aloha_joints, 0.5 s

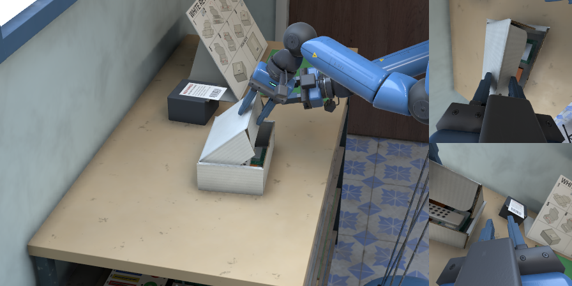R joints -17 -23 98 -93 -22 62, 477 -182 128, 97 -9 -22, 5 -82 57, 30. L joints -33 10 97 -13 -81 -64, 530 -23 154, 48 -6 -88, -87 10 -48, 39. Torso joints 800. Base. Camera 492 1469 976, 7 -85 -52, -100 -7 -2
[-0.581, 0.170, 1.697, -0.218, -1.418, -1.120, 0.41, -0.291, -0.402, 1.712, -1.618, -0.376, 1.088, 0.32, 0.800, 0.000, 0.000, 0.000]

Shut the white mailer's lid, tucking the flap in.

[-0.680, -0.035, 1.660, -0.509, -0.943, -0.847, 0.53, -0.157, -0.310, 1.585, -1.907, -0.415, 0.676, 0.32, 0.800, 0.000, 0.000, 0.000]
